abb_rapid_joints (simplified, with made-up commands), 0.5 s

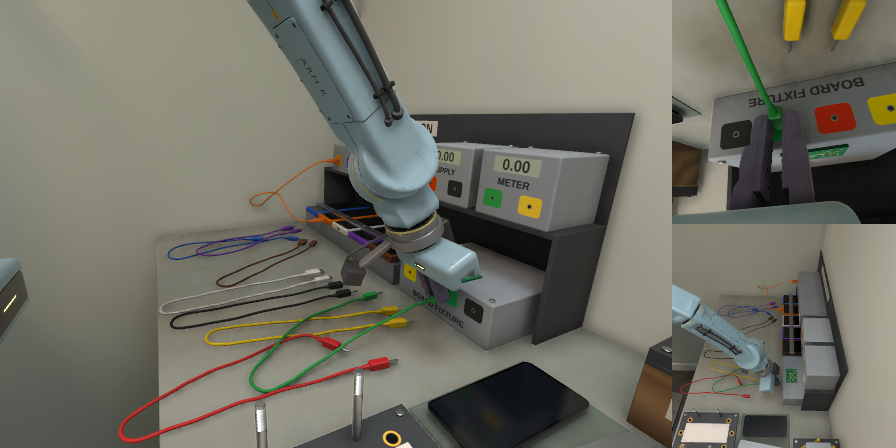R joints 19 52 12 92 -22 13 1, 696 -110 57, 43 0 -90, 1 100 1, 9. Torso joints 575. Base. Camera 380 -433 275, 44 85 -28, 89 -45 2
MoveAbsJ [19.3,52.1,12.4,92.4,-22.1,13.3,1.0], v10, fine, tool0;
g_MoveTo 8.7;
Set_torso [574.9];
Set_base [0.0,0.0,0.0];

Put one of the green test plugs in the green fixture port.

MoveAbsJ [19.2,53.7,13.0,88.8,-22.5,15.7,-0.1], v30, fine, tool0;
g_MoveTo 0.0;
Set_base [0.0,-0.2,0.0];
